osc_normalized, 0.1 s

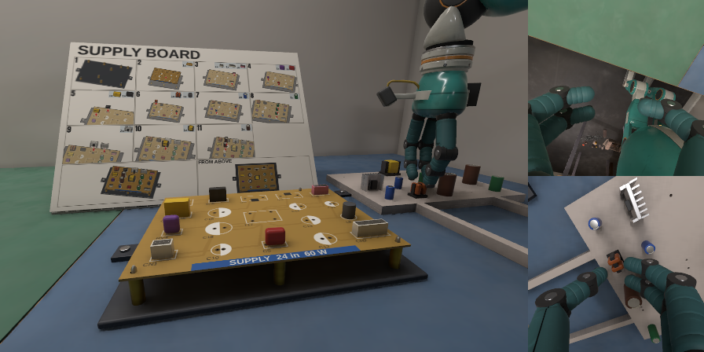R 495 -339 53, 0 0 -100, 92 -39 0, 18, tips 0 -18 146, 12 17 146, -12 17 147. L 272 326 202, 0 1 -100, 28 -96 -1, 43, tips 0 31 130, 12 -29 130, -12 -29 131. Base. Head -11 15. Camera 186 -18 148, 95 -19 -26, -19 -98 0

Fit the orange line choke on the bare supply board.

[0.000, 0.002, -0.034, 0.000, 0.000, 0.000, 0.70, 0.000, 0.000, 0.000, 0.000, 0.000, 0.000, 0.000, 0.000, 0.000, 0.000, 0.000, 0.000, 0.000, 0.000, 0.000, 0.32, 0.000, 0.000, 0.000, 0.000, 0.000, 0.000, 0.000, 0.000, 0.000, 0.000, 0.000, 0.000, 0.000, 0.000]
